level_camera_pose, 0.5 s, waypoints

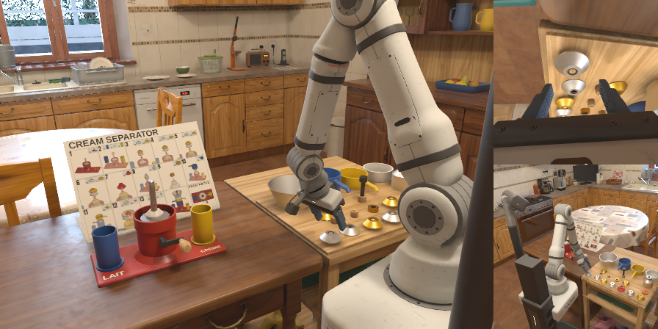R 211 511 973, 37 87 34, -66 -1 75, 68. Base. Camera 582, -1 33 94, 100 3 0
R553628493537587534434499575068 B500500500

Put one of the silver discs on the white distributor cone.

R554638493538586534434500575068
